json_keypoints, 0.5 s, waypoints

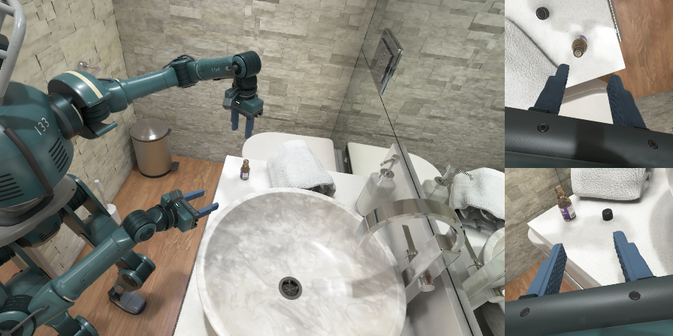R 418 255 944, 28 92 -26, 95 -30 -1, 55. L 405 457 1067, 1 0 -100, -97 23 -1, 45. Camera 749 -205 1608, -29 67 -68, 87 48 9
{"right": {"points": [384.1, 144.6, 975.4, 382.5, 266.4, 944.4, 454.0, 244.1, 943.6]}, "left": {"points": [404.2, 457.5, 1186.9, 373.7, 464.8, 1066.6, 437.1, 450.1, 1067.2]}}

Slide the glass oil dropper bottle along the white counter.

{"done": true}
